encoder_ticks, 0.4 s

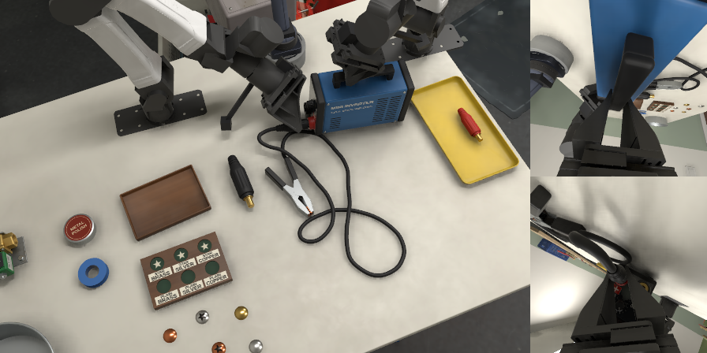R joints 78 -17 159 -13 112 -32, 202 -34 31, 51 63 -59, -79 8 -61, 21. L joints 49 -17 117 58 65 -43, 195 79 138, -9 -54 -84, 99 -12 -3, 20. Camera 777 -206 971, -45 8 -89, 27 96 -6
2937,1850,3861,1901,3319,1688,21,2601,1851,3382,2704,2789,1562,20

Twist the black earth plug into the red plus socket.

2754,1847,3754,2094,3006,1772,11,2601,1852,3382,2704,2789,1563,10
